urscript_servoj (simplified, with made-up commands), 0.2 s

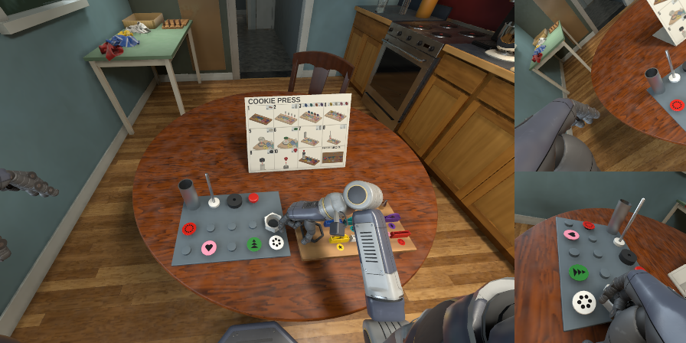R joints 52 16 -47 106 53 -101 -38, 382 -135 816, -21 16 -97, 56 83 2, 36, tips 15 12 124, 15 82 125, 6 44 74, -10 40 66, -21 39 59. L joints 96 77 -40 122 91 -104 19, 322 370 1082, 0 0 -100, -100 0 0, 96, tips 15 12 123, 21 -106 124, 4 -106 125, -13 -107 122, -28 -104 102. Torso joints 530. Base. Camera 112 -5 1391, 68 -6 -73, -8 -100 0
right: servoj([0.9157, 0.2843, -0.8274, 1.8525, 0.9259, -1.7569, -0.6573])
right: rq_move(161)
right: set_thumb([0.015, 0.012, 0.124])
right: set_index([0.015, 0.082, 0.125])
right: set_middle([0.006, 0.044, 0.074])
right: set_ring([-0.010, 0.040, 0.066])
right: set_little([-0.021, 0.039, 0.059])
left: servoj([1.6814, 1.3491, -0.7029, 2.1280, 1.5926, -1.8151, 0.3274])
left: rq_move(0)
left: set_thumb([0.015, 0.012, 0.123])
left: set_index([0.021, -0.106, 0.124])
left: set_middle([0.004, -0.106, 0.125])
left: set_ring([-0.013, -0.107, 0.122])
left: set_little([-0.028, -0.104, 0.102])
set_torso([0.530])
set_base([0.000, 0.000, 0.0000])

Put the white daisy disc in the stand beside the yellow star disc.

right: servoj([0.8391, 0.2820, -0.8181, 1.7872, 0.9725, -1.6933, -0.5106])
right: rq_move(162)
right: set_thumb([0.015, 0.013, 0.124])
right: set_ring([-0.010, 0.040, 0.065])
right: set_little([-0.021, 0.040, 0.059])
set_base([0.000, 0.000, -0.0001])
